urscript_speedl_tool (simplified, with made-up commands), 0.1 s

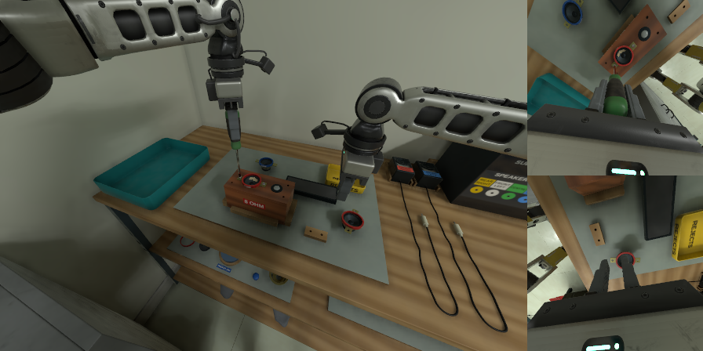R 189 300 299, 1 100 0, 36 -1 93, 22. L -70 193 400, 1 100 1, 16 1 -99, 29. Base. Head 0 40. Camera 1294, 0 64 77, 100 0 0

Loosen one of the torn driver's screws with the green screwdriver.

right: speedl(in_tool([0.000, 0.000, 0.000, 0.00, 0.00, 0.00]), a=5)
right: rq_move(203)
left: speedl(in_tool([0.002, -0.004, 0.000, 0.00, 0.01, -2.25]), a=5)
left: rq_move(255)
set_base([0.000, 0.000, 0.00])
set_head([0.00, 0.00])
